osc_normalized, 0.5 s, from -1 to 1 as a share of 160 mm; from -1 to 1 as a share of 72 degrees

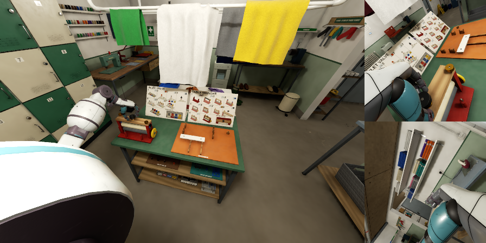R 396 -562 411, 91 39 15, 39 -92 3, 119, tips 21 -14 152, 30 130 154, 6 130 155. L 490 805 199, 0 1 -100, -98 21 0, 43, tips 21 -27 153, 30 -90 155, 5 -91 154. Base. Head 37 39. Camera 134 52 749, 62 47 -63, 61 -79 0

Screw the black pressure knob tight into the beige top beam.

[0.000, 0.000, 0.000, 0.000, 0.000, 0.000, -1.00, 0.000, 0.000, 0.000, 0.000, 0.000, 0.000, 0.000, 0.000, 0.000, 0.010, 0.000, -0.007, -0.002, 0.001, 0.192, 0.25, -0.001, 0.009, 0.005, 0.000, 0.000, 0.000, -0.002, -0.001, 0.006, 0.000, 0.000, 0.000, 0.000, 0.000]
